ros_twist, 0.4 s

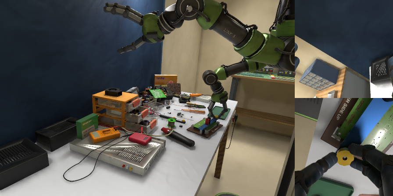R 299 -153 59, 1 0 -100, 90 43 1, 15, tips 0 -17 145, 12 15 146, -12 15 146. L 561 443 495, 93 35 -9, 12 -54 -83, 126, tips 0 75 145, 12 -74 147, -12 -74 147. Base. Camera 170 945 475, 45 -84 -30, -87 -49 3

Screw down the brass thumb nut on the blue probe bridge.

right_twist: {linear: {x: 0.000, y: 0.005, z: 0.000}, angular: {x: 0.01, y: 0.01, z: -2.08}}
right_gripper: {position: 0.000}
right_thumb: {thumb_x: 0.000, thumb_y: -0.005, thumb_z: 0.003}
right_index: {index_x: 0.000, index_y: 0.003, index_z: 0.000}
right_middle: {middle_x: 0.000, middle_y: 0.003, middle_z: 0.000}
left_twist: {linear: {x: 0.000, y: 0.000, z: 0.000}, angular: {x: 0.00, y: 0.00, z: 0.00}}
left_gripper: {position: 0.126}
left_thumb: {thumb_x: 0.000, thumb_y: 0.000, thumb_z: 0.000}
left_index: {index_x: 0.000, index_y: 0.000, index_z: 0.000}
left_middle: {middle_x: 0.000, middle_y: 0.000, middle_z: 0.000}
cmd_vel: {linear: {x: 0.000, y: 0.000}, angular: {z: 0.000}}
